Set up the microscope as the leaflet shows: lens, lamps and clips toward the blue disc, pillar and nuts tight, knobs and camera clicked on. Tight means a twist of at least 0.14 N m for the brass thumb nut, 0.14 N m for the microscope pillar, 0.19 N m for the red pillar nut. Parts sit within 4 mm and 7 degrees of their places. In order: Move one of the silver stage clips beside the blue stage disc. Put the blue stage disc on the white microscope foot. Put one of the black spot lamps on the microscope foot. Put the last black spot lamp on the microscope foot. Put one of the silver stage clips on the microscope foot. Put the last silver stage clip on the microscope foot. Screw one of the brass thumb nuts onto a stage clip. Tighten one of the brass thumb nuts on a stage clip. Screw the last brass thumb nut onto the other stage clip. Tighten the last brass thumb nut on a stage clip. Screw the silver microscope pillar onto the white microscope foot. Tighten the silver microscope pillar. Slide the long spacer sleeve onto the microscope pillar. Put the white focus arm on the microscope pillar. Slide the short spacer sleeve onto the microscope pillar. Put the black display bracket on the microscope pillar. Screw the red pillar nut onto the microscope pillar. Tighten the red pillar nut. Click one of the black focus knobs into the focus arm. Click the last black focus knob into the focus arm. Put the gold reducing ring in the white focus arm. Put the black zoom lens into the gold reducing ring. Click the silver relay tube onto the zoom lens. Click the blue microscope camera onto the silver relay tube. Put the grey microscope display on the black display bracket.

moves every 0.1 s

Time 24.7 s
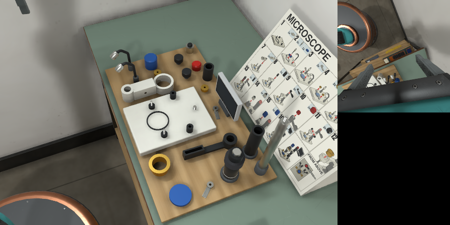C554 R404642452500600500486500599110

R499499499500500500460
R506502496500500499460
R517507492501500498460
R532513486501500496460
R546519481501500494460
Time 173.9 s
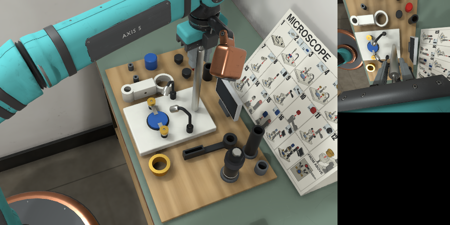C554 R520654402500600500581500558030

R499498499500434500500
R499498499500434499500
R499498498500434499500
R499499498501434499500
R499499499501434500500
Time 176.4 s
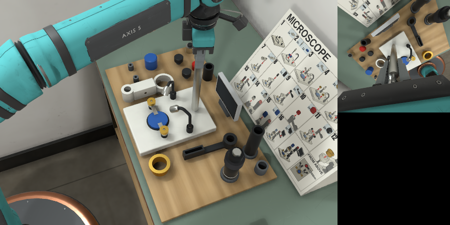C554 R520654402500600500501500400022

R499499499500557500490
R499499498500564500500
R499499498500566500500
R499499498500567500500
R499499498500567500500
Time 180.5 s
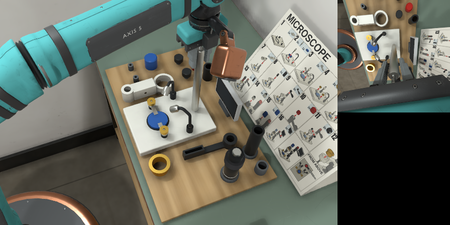C554 R520654402500600500587500550030

R499498498500434500500
R499498499500434500500
R499499499501434500500
R499499499501434499500
R499499498501434499500
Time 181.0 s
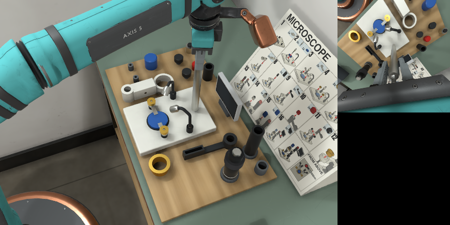C554 R520654402500600500495500600030

R499498499500433499500
R499498499500433500500
R499498499500434500500
R499499498501434500500
R499499498501434500500
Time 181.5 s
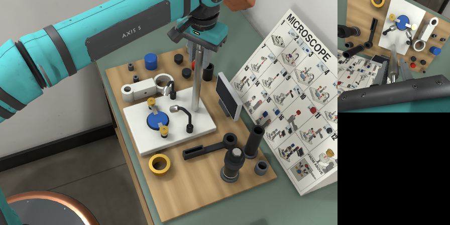C554 R520654402500600500413500549030

R499499499501434500500
R499498499500434500500
R499498499500434500500
R499498499500433500500
R499499499500433501500
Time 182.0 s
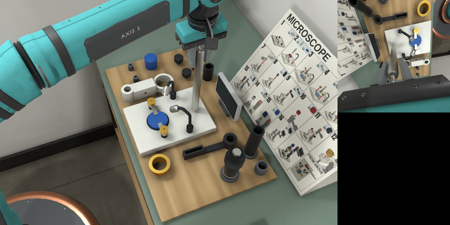C554 R520654402501600500412501452030

R499499499500434501500
R500499499500434500500
R500498499500434500500
R499498498499434500500
R499498499499450500500
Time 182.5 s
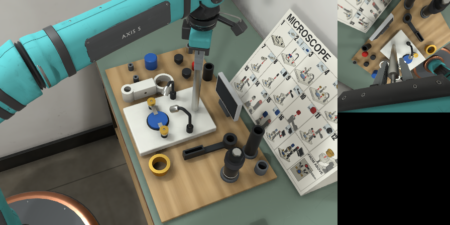C554 R520654402500600500492500400030

R499499499499472500484
R499499499500491500500
R499499499500502500500
R499499498500520500500
R499499499500541500500
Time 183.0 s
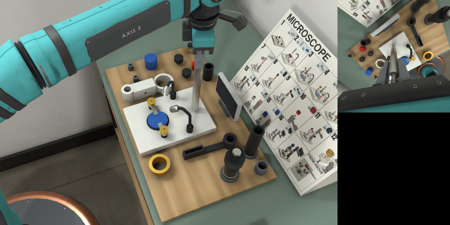C554 R520654402500600500495500400022

R499499498500557500490
R499499498500564500500
R499499498500566500500
R499499498500567500500
R499499498501567500500
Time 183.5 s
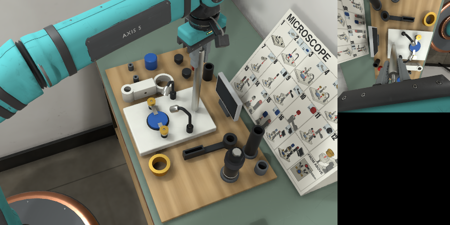C554 R521654403500600500415500447022

R499499498501567500500
R499499498501567500500
R499499498501567500500
R499499498500567500500
R498499498500567500500
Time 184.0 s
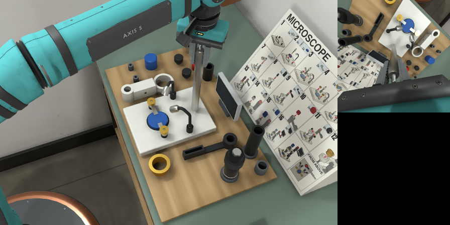C554 R521654403500600500410500544022

R498499498500566500500
R498499498500566499500
R498499498500567499500
R498499498500567499500
R498499498500567500500
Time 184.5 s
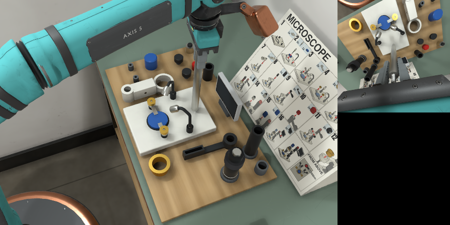C554 R521655402500600500489500599022

R498499498500567500500
R498499498500567500500
R498499499500567500500
R498499499500567500500
R498499499500567500500
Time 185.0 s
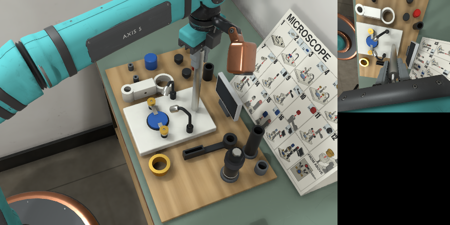C554 R521655402500600500579500562022

R498499499500566500500
R499499499500566500500
R499499499500567500500
R499499499500567500500
R499499499500567500500
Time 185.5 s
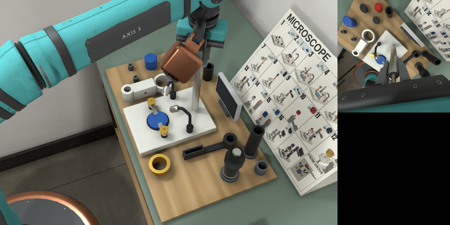C554 R521655402500600500594500466022

R499499499500556500500
R499499499500535500500
hold
R499499499500504500500
hold
